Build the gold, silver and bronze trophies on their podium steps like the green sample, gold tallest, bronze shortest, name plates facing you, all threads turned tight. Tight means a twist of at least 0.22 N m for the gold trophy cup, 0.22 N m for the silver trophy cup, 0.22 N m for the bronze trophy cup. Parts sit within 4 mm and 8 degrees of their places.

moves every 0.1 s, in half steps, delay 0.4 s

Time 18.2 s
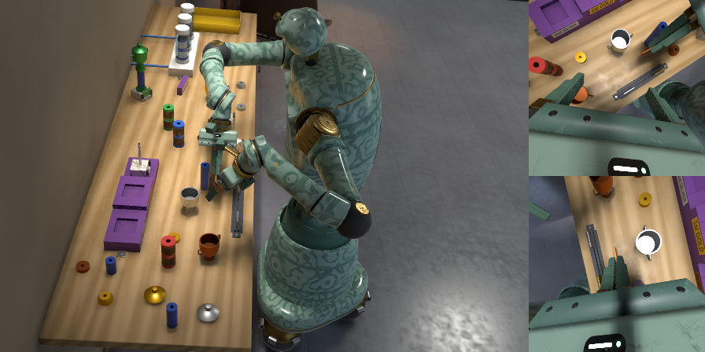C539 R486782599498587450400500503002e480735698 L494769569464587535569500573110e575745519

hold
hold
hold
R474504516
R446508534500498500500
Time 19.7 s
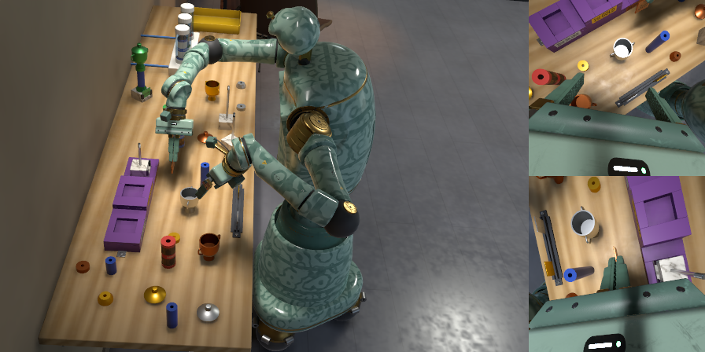C539 R450788620500587450400501501002e476740715 L490769570464587535569500572110e570745519

R472504516
hold
hold
hold
hold
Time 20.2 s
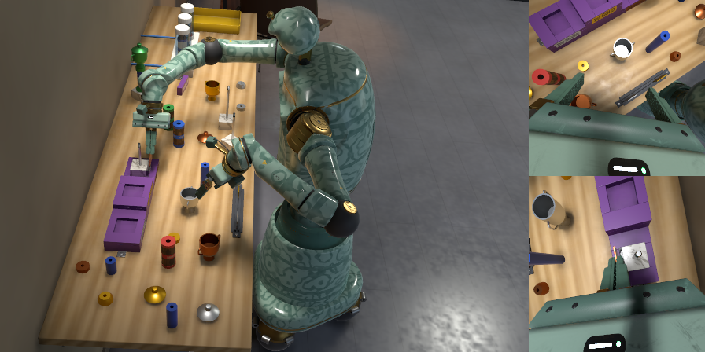C539 R434791630501587450400501499002e476741716 L490769570464587535569500572110e570745519

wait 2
R500500500
R498506500
R498510500
R498510500
R498508500
R498510500
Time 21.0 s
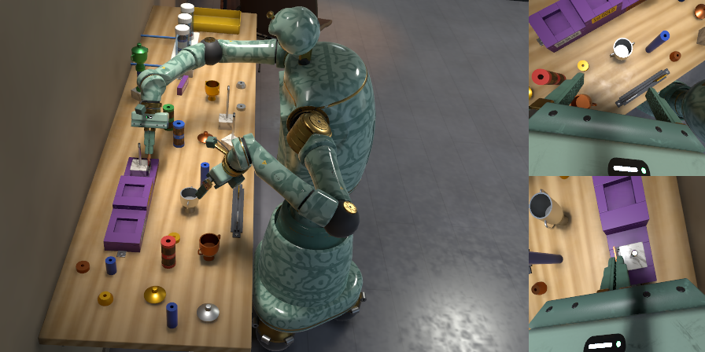C539 R434792630501587450400500500002e476742716 L490769570464587535569500572110e570745519

R500510500
R500508500
R498504500
R498502500
R500504500
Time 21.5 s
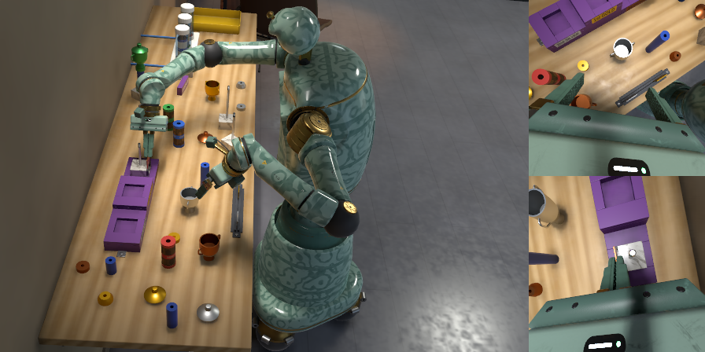C539 R433795630501587450400500499002e476743715 L490769570464587535569500572110e570745519

R500508500
R502510500
R502510500
R500510500
R500510500
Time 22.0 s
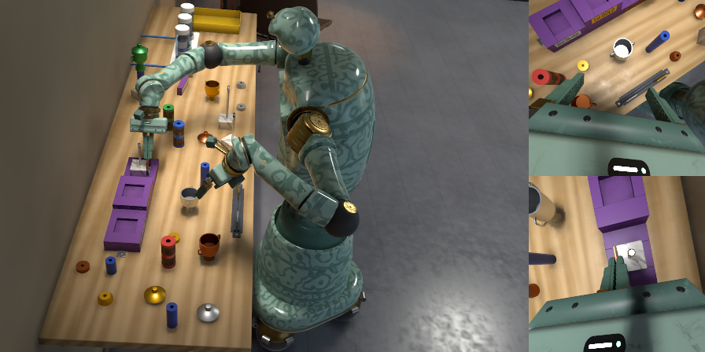C539 R433797630501587450400500499002e476744715 L490769570464587535569500572110e570745519

R502510500
R502508502
hold
R500502500
R500502500
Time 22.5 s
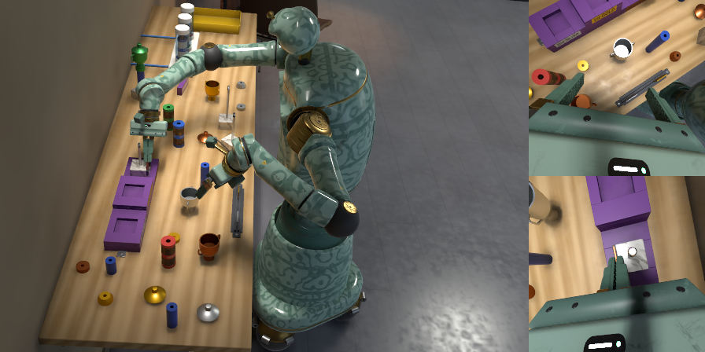C539 R433800630501587450400500499002e476746714 L490769570464587535569500572110e570745519

hold
R500500500
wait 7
R500500500500500500511
hold
R502498500
R510476501
R521448503498496502500
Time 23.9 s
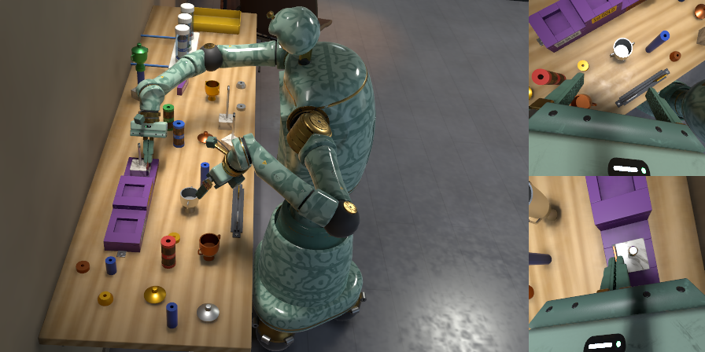C539 R433800630501587451400500499004e476746714 L491769570464587535569500572110e570745519

R548456507498488502500
R580484510500482500500
R599506512500478498500
R603516511500476498500
R605520511500476500500
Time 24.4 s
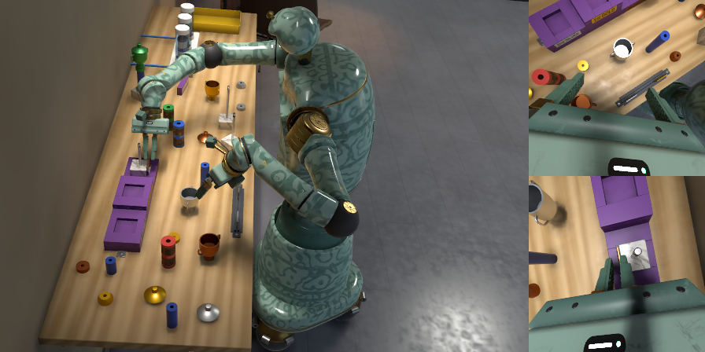C539 R436793630501587450400499497013e476743719 L490769570464587535569500572110e570745519

R605520511500476500500
R603520513502476498500
R603520511502476498500
R603520511500476498500
R605520513500476500500
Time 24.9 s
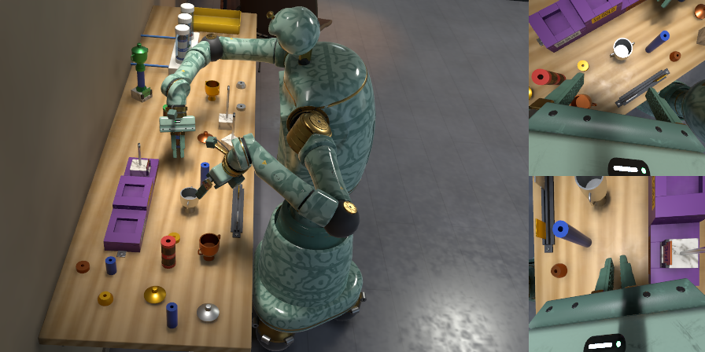C539 R463796633511586451403499477013e477745730 L490769570464587535569500572110e570745519

R591516511500478500500
R574514509500482498500
R547508505500488498500
R519502503
hold
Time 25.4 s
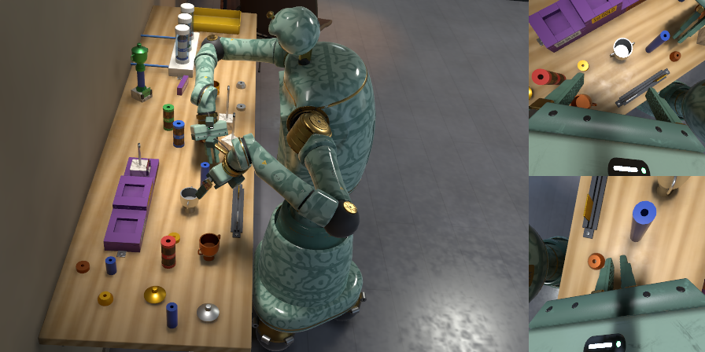C539 R491801636521587455410499456013e478748732 L490769570464587535569500572110e570745519

R500500500
hold
hold
hold
R500500500500500500540
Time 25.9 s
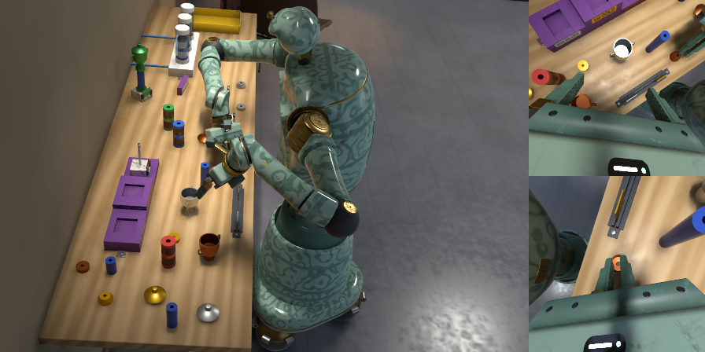C539 R499803637525586456414500449013e478749732 L490769570464587535569500572110e570745519

R500500500500500500540
R502500500500500500539
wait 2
R500498502
R500506502
R502528500
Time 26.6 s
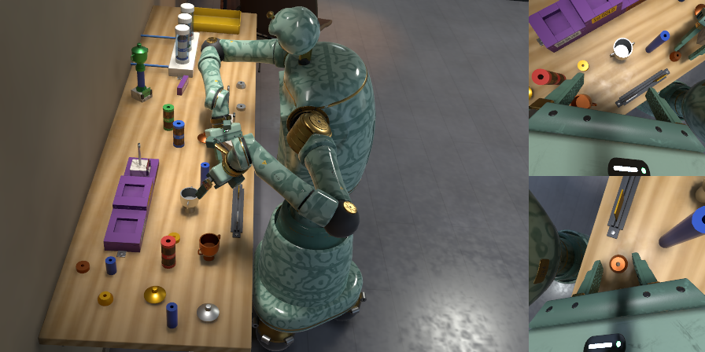C539 R499803636525586456414500450060e478749732 L490769570464587535569500572110e570745519

R502544498
R502538498
R502526500
R502512500
hold
hold
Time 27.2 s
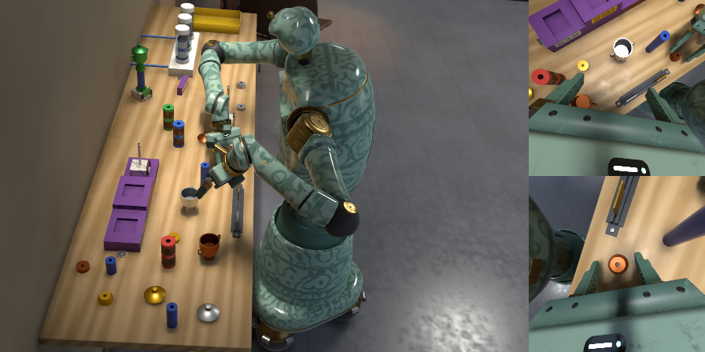C539 R500809636526586456414500449060e479753731 L490769570464587535569500572110e570745519

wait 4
R500500500502500500460
R500500500502500500460
R502500502500500500460
R502498502500500500490
R496492499500506500490
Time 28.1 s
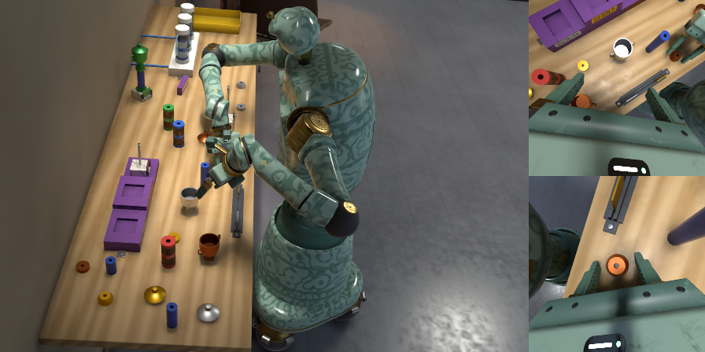C539 R500812636525586456414500449060e479754731 L490769570464587535569500572110e570745519

R477470495500518500490
R459452494500534500500
R438450491500550502500
R422454489500562502500
R415456488500566500500
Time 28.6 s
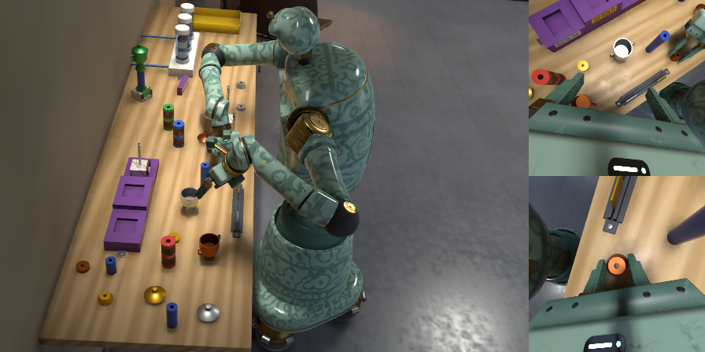C539 R499810636524587456412501453038e479753732 L490769570464587535569500572110e570745519

R415458488498566500500
R418458490500568500500
R418456492500568502500
R418456494500566502500
R418458494500566500500
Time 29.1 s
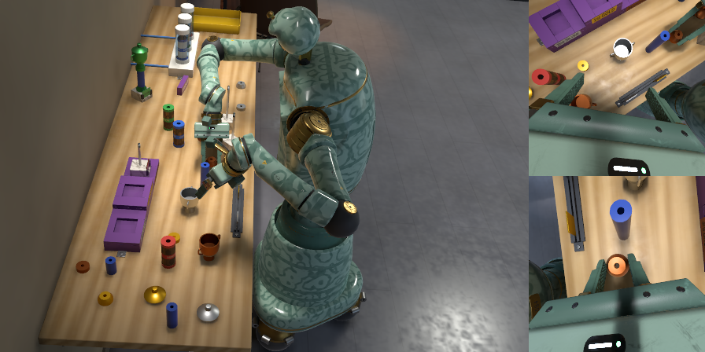C539 R479797633499587450400500504038e478747732 L490769570464587535569500572110e570745519

R420458494500568500500
R420458496500568502500
R420456496500566502500
R425460497502562500500
R437466497502554500500
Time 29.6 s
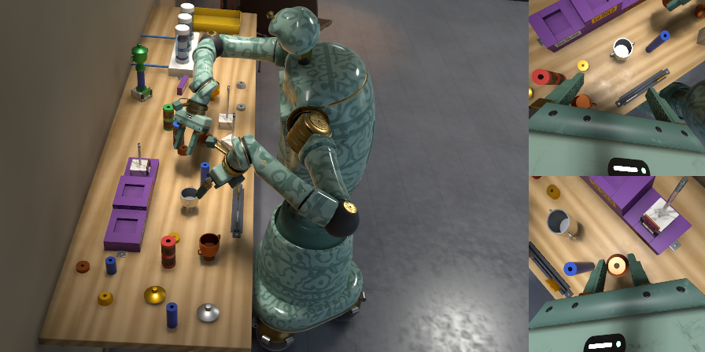C539 R456786631469587461422501563038e476739723 L490769570464587535569500572110e570745519

R455474499500540502500
R480486501500520502500
R496496501
hold
hold
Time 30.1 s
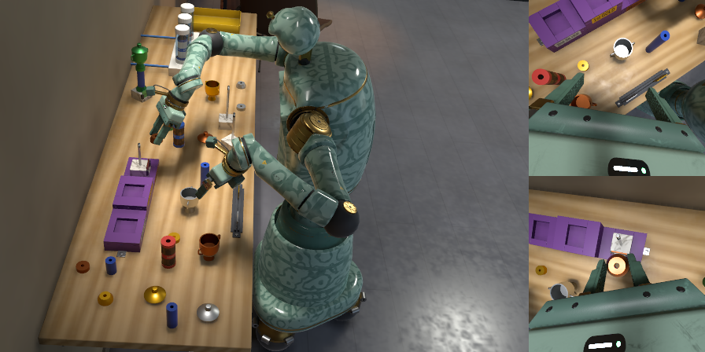C539 R436775630453587484469500595038e476729709 L490769570464587535569500572110e570745519

R502500500500500500500
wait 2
R477506495
R454512489
R456512488
R471508492
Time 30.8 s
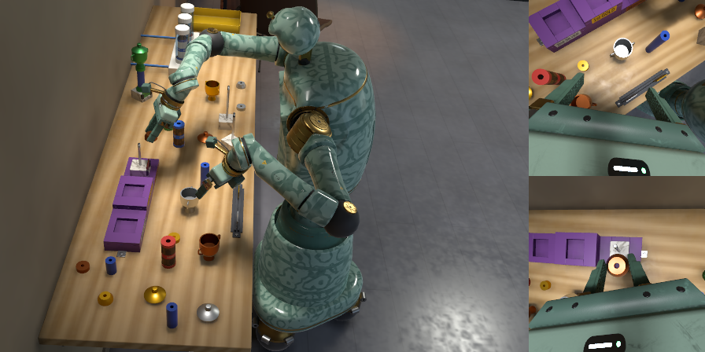C539 R434775630452587487474500597038e476729708 L490769570464587535569500572110e570745519

R487506496
R498506498
R500508500
R500516500
R500542500
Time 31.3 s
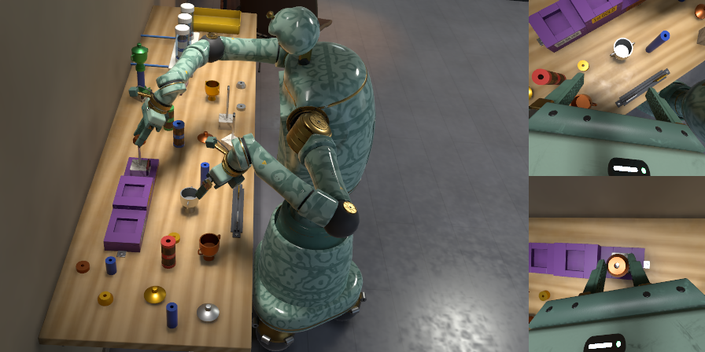C539 R425778628452587487474500597038e477732703 L490769570464587535569500572110e570745519

R502568500
R500578500
R500576502
R502554502
R500532500e502508498
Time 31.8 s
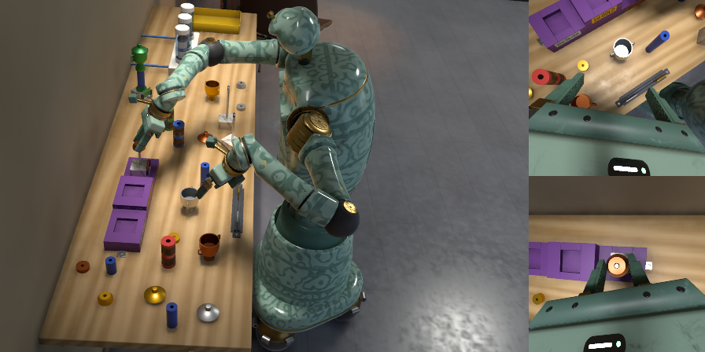C539 R425788628452587487474500597038e477738703 L490769570464587535569500572110e570745519

R500512500
hold
hold
hold
hold
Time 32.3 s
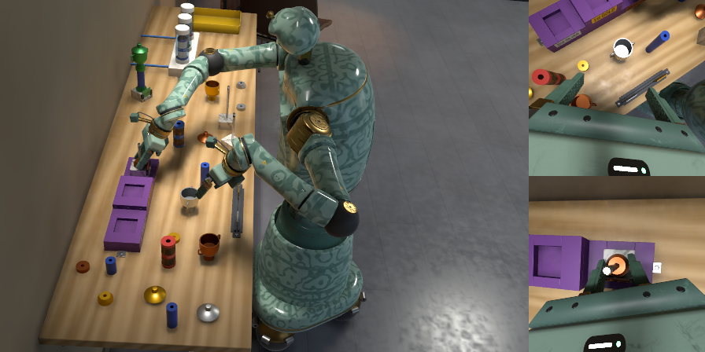C539 R425800628452587487474500596038e477744702 L491769570464587535569500572110e570745519

hold
hold
R500500500500500500516 L500498500500500500460
L500498500500500500460
L500500500500500500460
L502500500500500500469
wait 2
R515478504 L489498520
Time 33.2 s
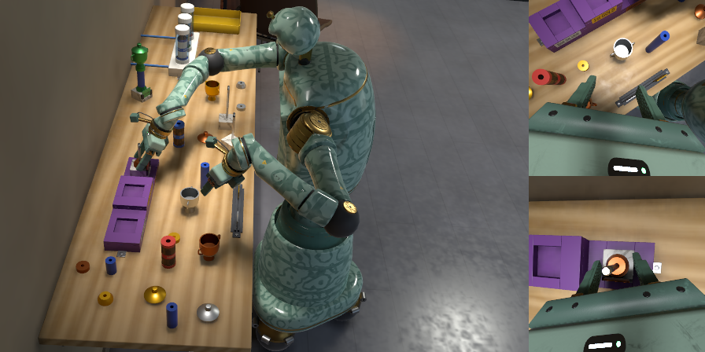C539 R425801628452587487474500596054e477744702 L490769570464587535569500572062e570745519

R536438511 L469498549
R548418525 L455496575
R551422541 L448496589
R544444564 L448496597
R533474588 L450496600500500502500
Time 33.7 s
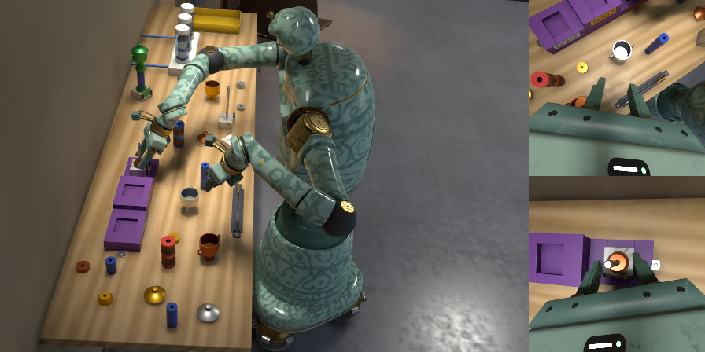C539 R429794629452586487474500596054e476740705 L487769575464587535569500572040e564742518

R525494603 L453494604e373454531
R526502609 L459494605e379452544
R528504609 L465494604
R530504607 L471494607
R530502607 L476494609
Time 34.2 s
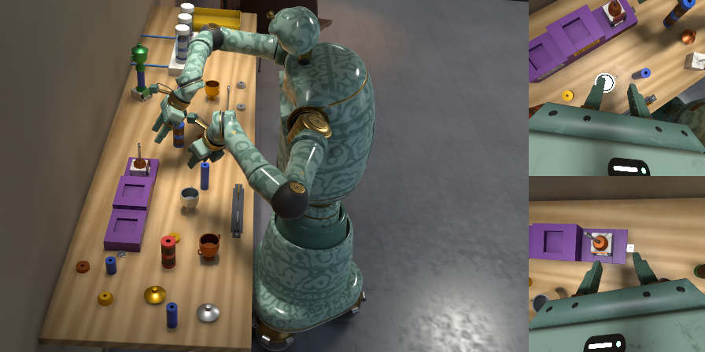C539 R439782648451586486474501596054e477731727 L473768601465587534569500572040e530729521

R532502606 L482494610
R534504606502502500500 L492494610e421460593
R536504606 L500494611
R536502606502500500500 L506494610
R538502606 L512494611
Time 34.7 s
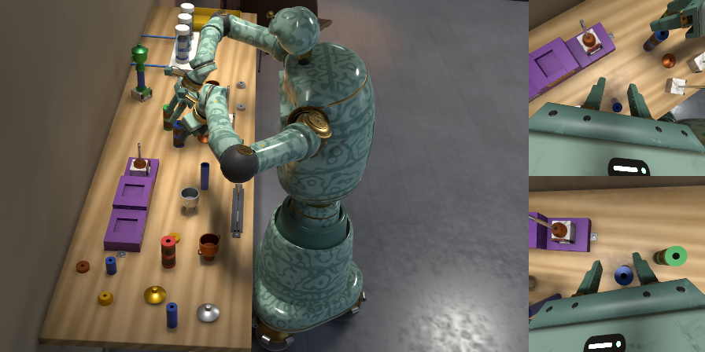C539 R447783677452586486474501596054e486731756 L465767630465587534569500572040e501719541

R540504603 L518494610
R541504601 L526494607502500502500
R541502601 L534492606
R543502601 L540492603
R543502599 L545494600
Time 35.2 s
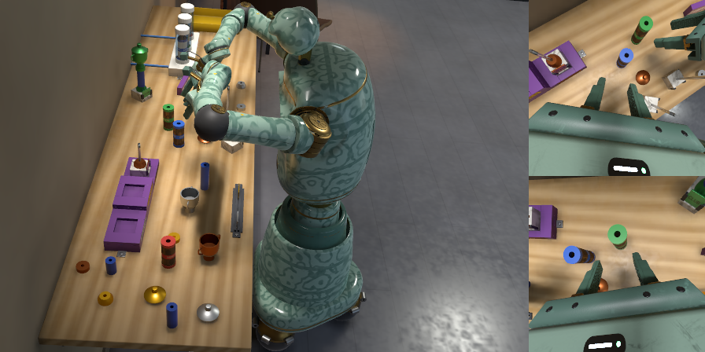C539 R457784706452586487474500597054e509734781 L467766660465587534569500572040e485710570

R543502599 L549494598
R545502598 L555496597
R547502596 L558494594
R549502596e622516492 L555494585
R549502596e617518483 L547496570
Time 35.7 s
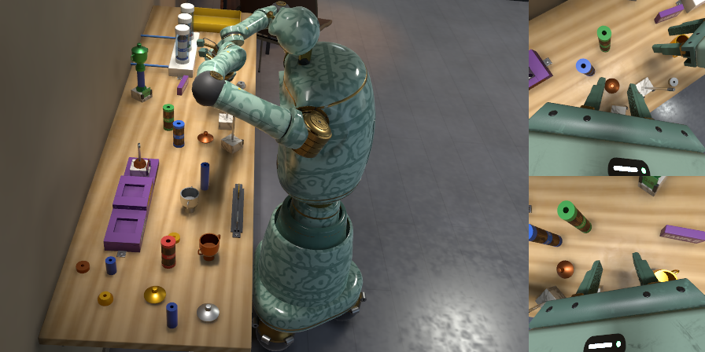C539 R468785731452587487474500597054e537737793 L477765686464587534569500572040e483705595

R549502596e601516475 L533496548
R551502596 L515498520502502500500
R550502592 L503498504
R550502592
R539502571
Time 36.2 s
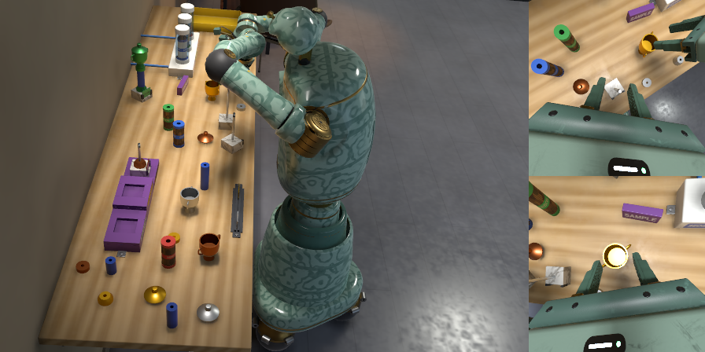C539 R483786761452587487474500597054e577741791 L491764710464587534569500572040e490702624

R519500532
L500500498
R500500498500500500500
hold
hold
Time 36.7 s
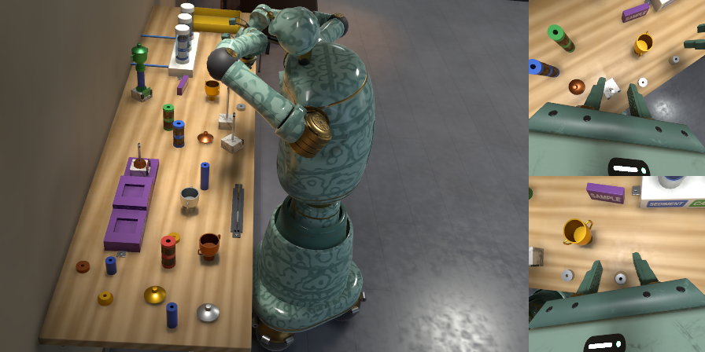C539 R494786781452587487474500597054e592740785 L492764710464587535570500572040e490702624

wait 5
R500500498
hold
hold
hold
L503510493e504492499
Re498508500 L504524489e500498500
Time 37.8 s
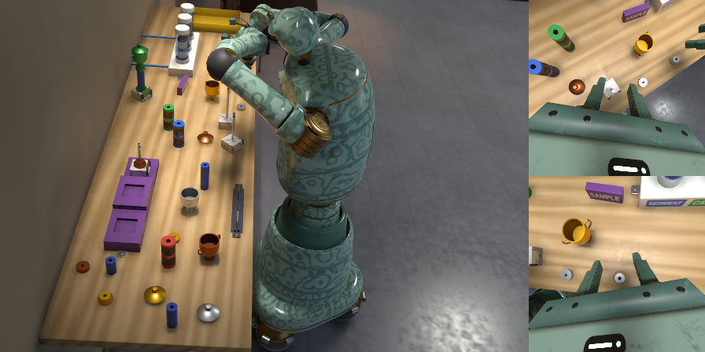C539 R493787780452587487474500597054e592740785 L492764710464587535570500572040e490702624

L505546493e493518507
L502566498e490530512
L502556500e492528511
L502532498e496520511
L502514498e496510503
L502504500
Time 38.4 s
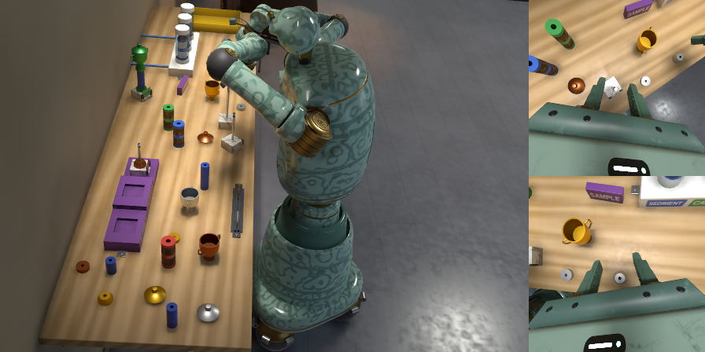C539 R494787780452587487474500597054e592742785 L492772709464587535570500572040e489705625

hold
hold
hold
hold
hold
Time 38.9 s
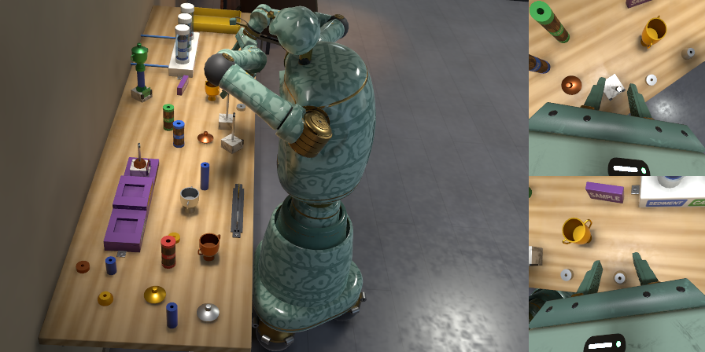C539 R494787780452587487474500597054e592742785 L492779709464587535570500572040e488708626

L500500500500498500460
hold
hold
L502498498
L499478496
L499444490
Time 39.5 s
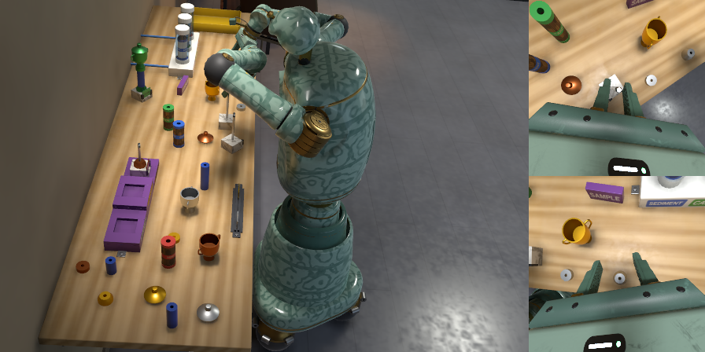C539 R493787780452587487474500597054e592742785 L492779709464587535569500572007e488708626

L494424471
L486428444
L476448421
L470470405
L467486400
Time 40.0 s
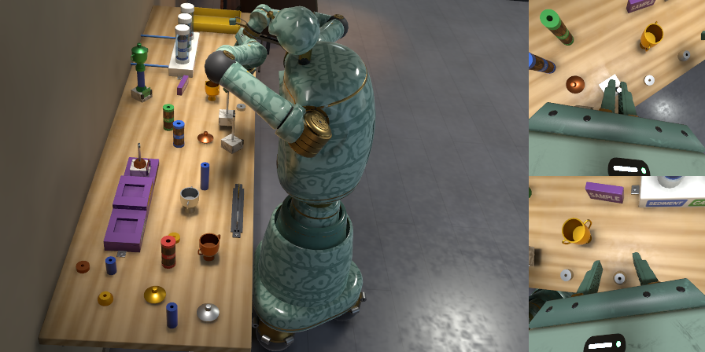C539 R493787780452587487474500597054e592742785 L492769706464587534569500572007e489702621

L467492398
L463492398498502500500
L459492399
L457492399
L455492402
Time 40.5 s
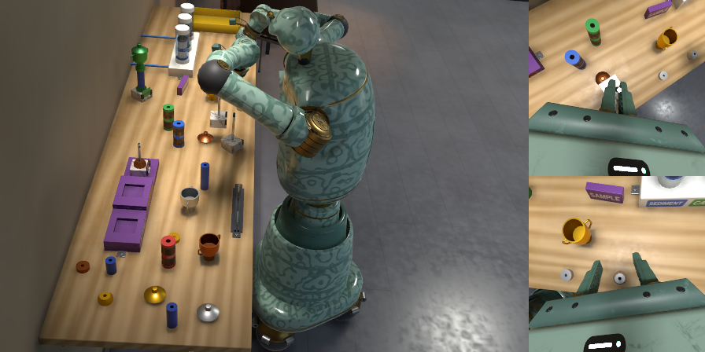C539 R493787780452587487474500597054e592742785 L484762681464587535569500572007e486699594

L451492404
L447492405
L445492405
L444492407
L442492410
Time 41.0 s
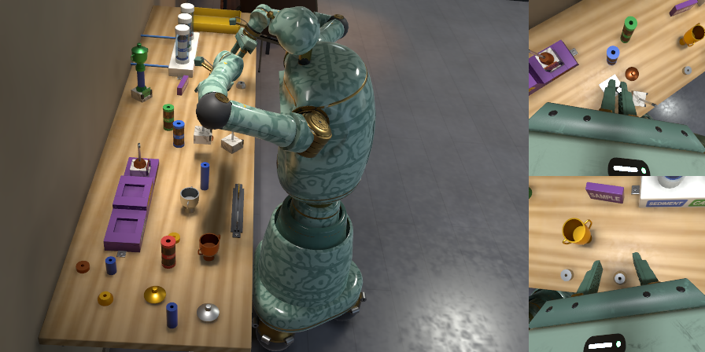C539 R493787780452587487474500597054e592742785 L472760654465587535570500571007e489707563

L440492412
L436494412e536524454
L435492415
L435492419
L434492421
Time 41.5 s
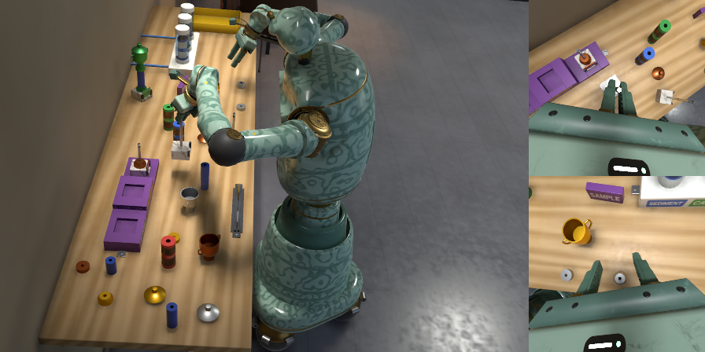C539 R493787780452587487474500597054e592742785 L456758629465587535570500571007e500718543

L430492421
L430492423
L440506434
L455528454
L474534474498500500500
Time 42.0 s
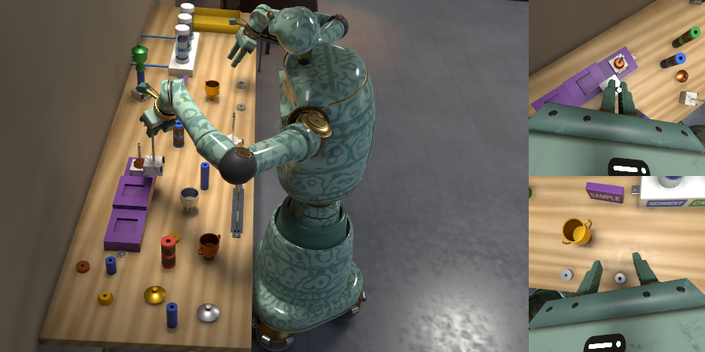C539 R493787780452587487474500597054e592742785 L437756607465587535570500571007e505723536

L491518491
hold
hold
hold
hold
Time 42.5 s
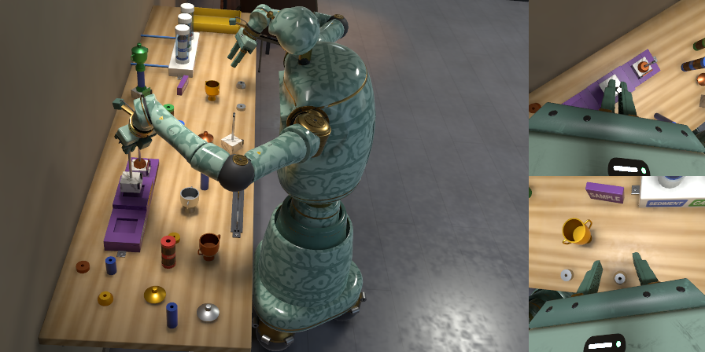C539 R493787780452587487474500597054e592742785 L426762595464587535570500571007e504728536

hold
hold
L502496500
hold
L502494500
Le502492500
L502496500
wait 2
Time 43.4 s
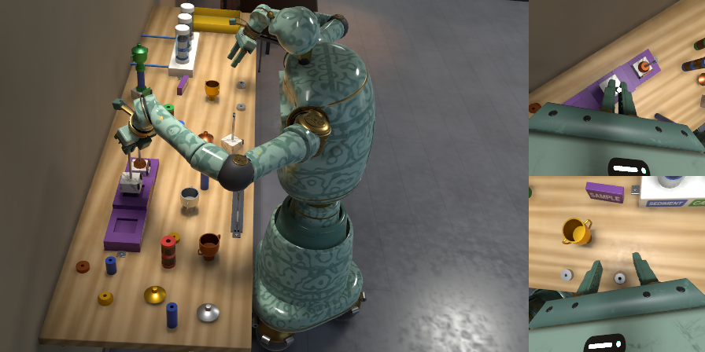C539 R493787780452587487474500597054e592742785 L426761596464587535570500571007e504728536

L513508508491500509500
L524516515483500519500
L524514515486500516500
L516510512493500507500
L511508508
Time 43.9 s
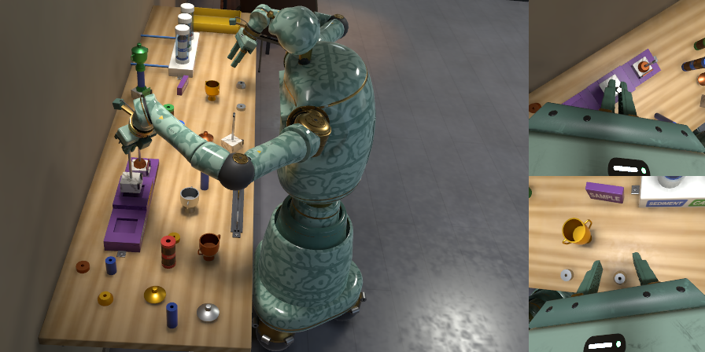C539 R493787780452587487474500597054e592741785 L426762596464587534570502571007e504727536

L509502509
L502500500504500497500
L495502493511500490500
L488506486514500486500
L486508486514500486500
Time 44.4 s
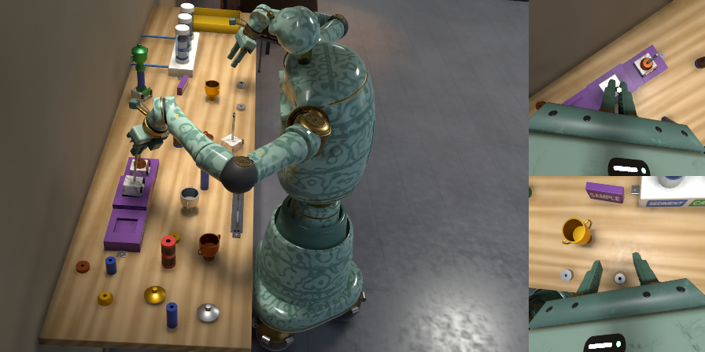C539 R493787780452587487474500597054e592741785 L431766599455585525569516571007e506728534

L490508487511500490500
L495506493505500495500
L497504496
hold
L500504500500500500500
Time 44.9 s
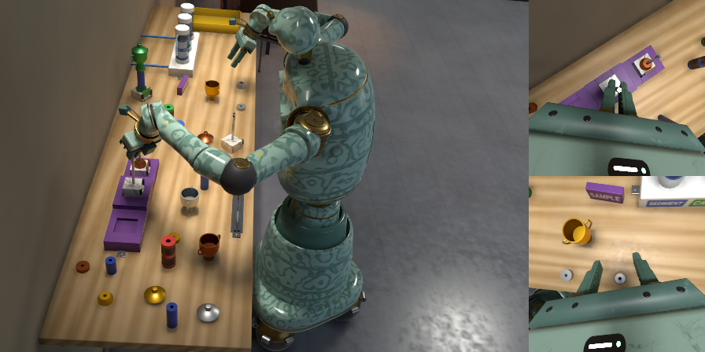C539 R493787780452587487474500597054e592741785 L428767596463587534570501571007e505730535

hold
hold
hold
hold
L500498500500500500500
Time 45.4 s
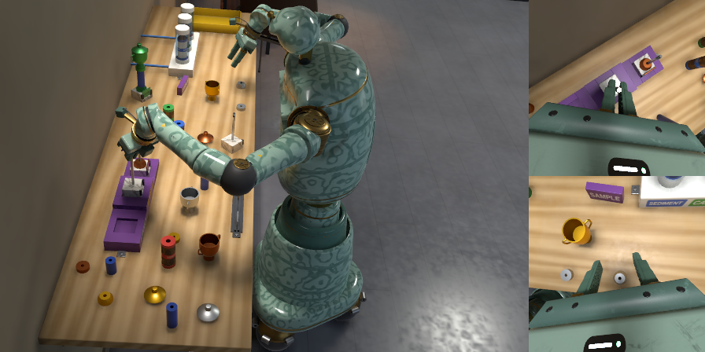C539 R494787780452587487474500597054e592741785 L427767596464586535570500571007e505730535

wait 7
L502498500500500500540
L502498500500500500540
L500500500500500500522
L500500500
L503490495500494500500
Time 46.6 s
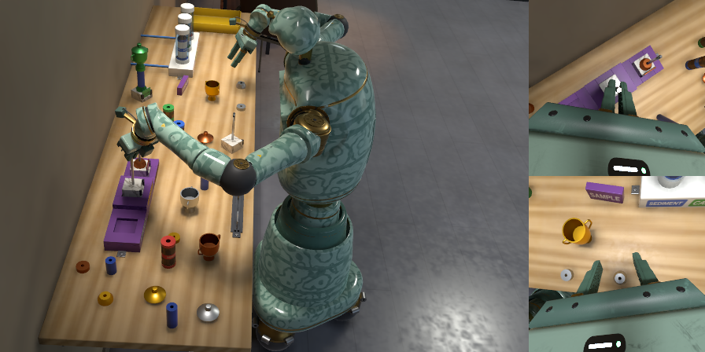C539 R493787780452587487474500597054e592741785 L427767596464586535570500571028e505730535

L517456479500476500500
L526436460498460500500
L517468437498460500500
L502514421500466500500
L491542412500468500500
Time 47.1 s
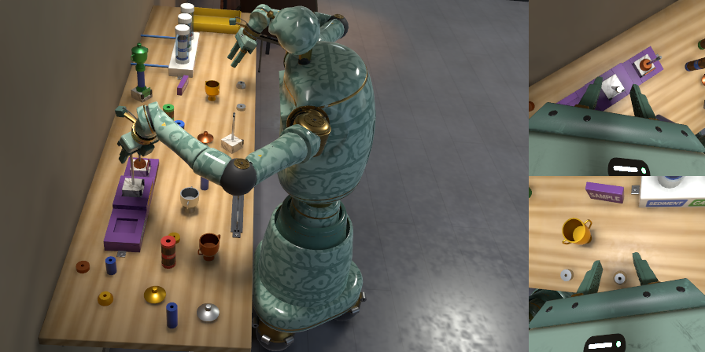C539 R493787780452587487474500597054e592741785 L429763594462587532564500577050e507728534

L487552409500468500500
L487554409500468500500
L488554409500466500500e524512486
L488554409498466500500
L489554411498466500500
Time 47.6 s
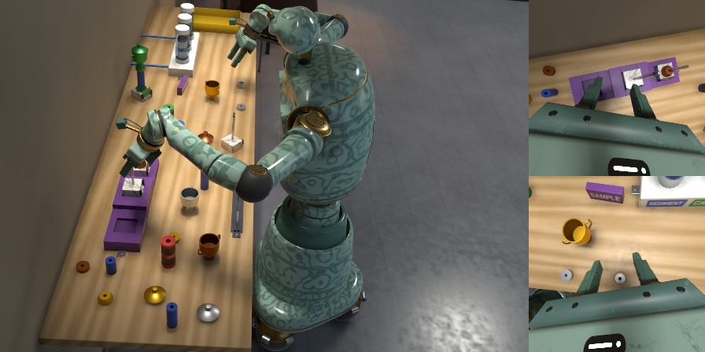C539 R493787780452587487474500597054e592741785 L429766572453586517534500594050e516730527

L489554411500466500500
L488554409498466500500
L489554411498468500500
L489552415498468502500
L491544427498472502500
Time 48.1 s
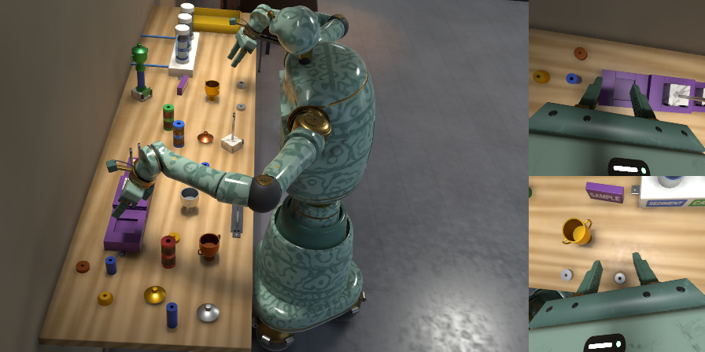C539 R493787780452587487474500597054e592741785 L425782547450587502502499600050e521734525

L494532444500478500500
L498516470500488500500
hold
hold
hold
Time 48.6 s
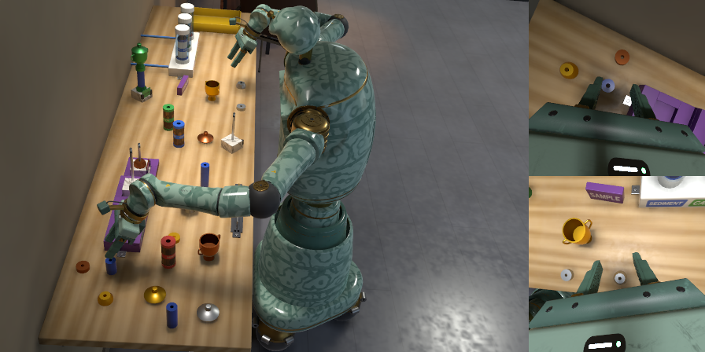C539 R493786780452587487474500597054e592741785 L423795526452587488475500597050e520738525

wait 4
L500500500
hold
L500500500
L500500502
hold
L500500500
hold
L502514500
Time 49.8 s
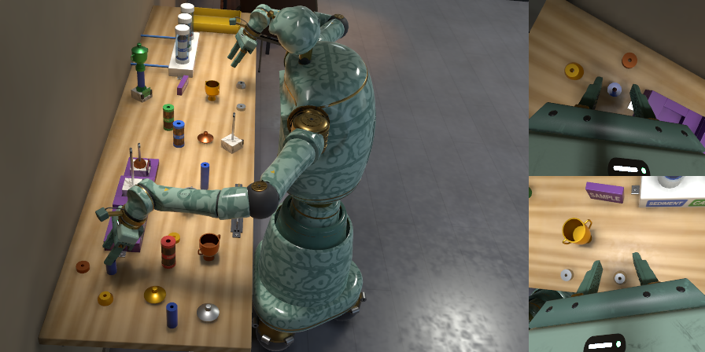C539 R493787780452587487474500597054e592741785 L422796525452587487474500596050e520739525

L504540499
L504548499e496506503
L502536500
L502518502
L502508502
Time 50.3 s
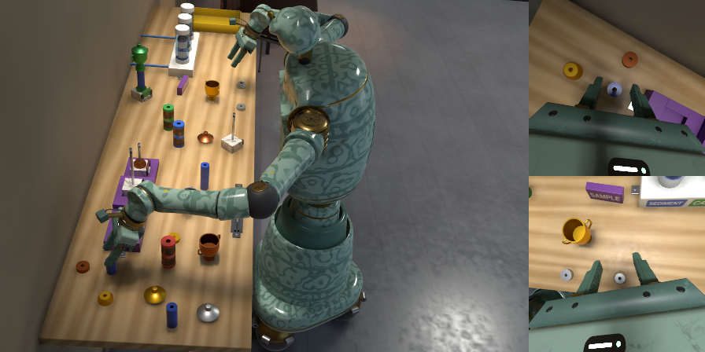C539 R494787780452587487474500597054e592741785 L423800525452587487474500596050e520740525

hold
hold
hold
hold
hold
